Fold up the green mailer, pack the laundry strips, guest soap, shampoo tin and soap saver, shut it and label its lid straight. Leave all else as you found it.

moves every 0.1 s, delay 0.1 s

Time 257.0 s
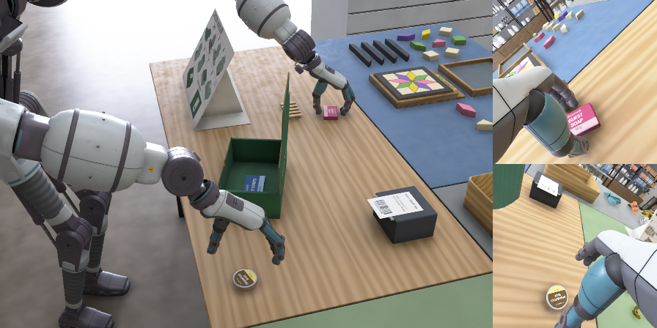C535 R487708459500600500599500486119t522486652i530630653m506630654e357610453 L561731647500600499400500509062t521484653i530401654m506401654e453621711

Lt500496500i500503500m500502500
Lt500491499i500506499m500504499
Lt501489499m500505500
L500504501t501487499i500507500m500505500
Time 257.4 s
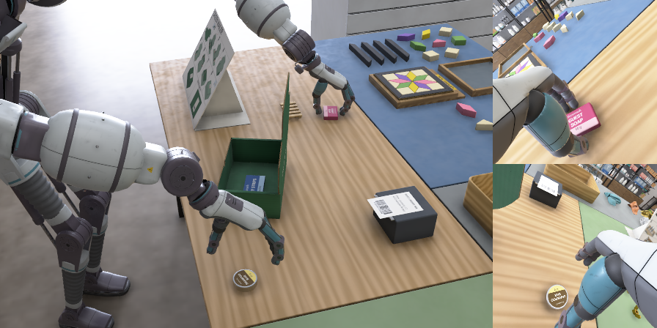C535 R487709459500600500599500486119t522486652i530630653m506630654e357610453 L561731647500600499400500509058t521482653i529406654m506403654e453621711

L501502501t501486499i500506500m500504500
L501500500t500489499i500506500m500505500
Lt500490499i500508499m500505500
L500502500i500509499m500505500
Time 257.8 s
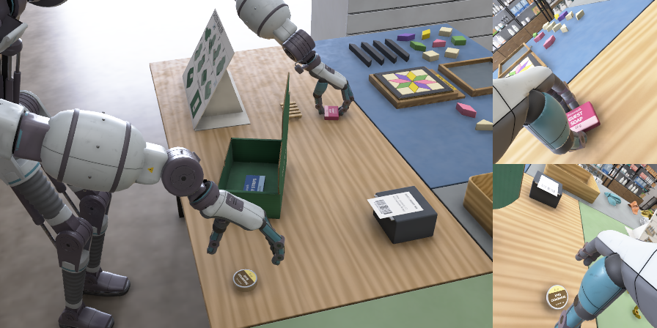C535 R487709459500600500599500486119t522486652i530630653m506630654e357610453 L561731647500600499400500509045t522474653i530410654m506408654e453621711

L500505500t501489498m500505499
L500507500t501488498i500509499m500505499
hold
hold
